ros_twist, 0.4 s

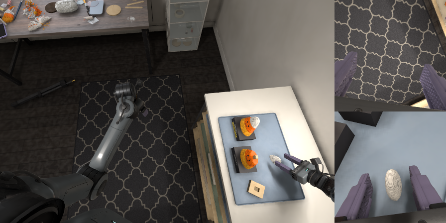R 516 -472 67, 36 58 -73, 85 -53 0, 56. L 433 302 119, 8 -4 -100, -16 -99 3, 94. Base. Camera 210 24 900, 33 16 -93, 43 -90 0

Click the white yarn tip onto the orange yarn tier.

right_twist: {linear: {x: 0.021, y: 0.032, z: -0.088}, angular: {x: 0.00, y: 0.00, z: -0.06}}
right_gripper: {position: 0.056}
left_twist: {linear: {x: 0.000, y: 0.000, z: 0.000}, angular: {x: 0.00, y: 0.00, z: 0.00}}
left_gripper: {position: 0.094}
cmd_vel: {linear: {x: 0.000, y: 0.000}, angular: {z: 0.000}}
